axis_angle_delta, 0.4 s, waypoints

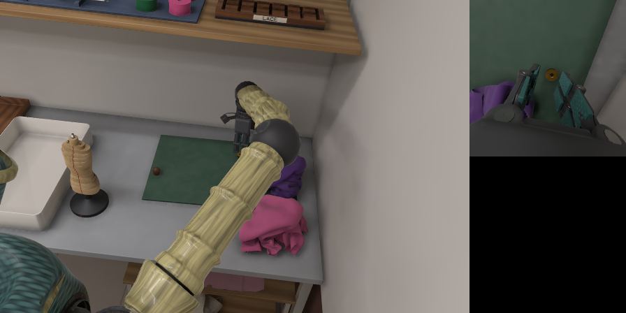R 951 -342 71, -1 0 -100, 100 -3 -1, 39. Base. Camera -204 -415 1058, 74 6 -67, 15 -99 8

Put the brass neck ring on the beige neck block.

position: 1.0 -0.1 -0.7; rotation: -0.32 -0.95 0.01 0.7
base: 0.0 0.0 0.0
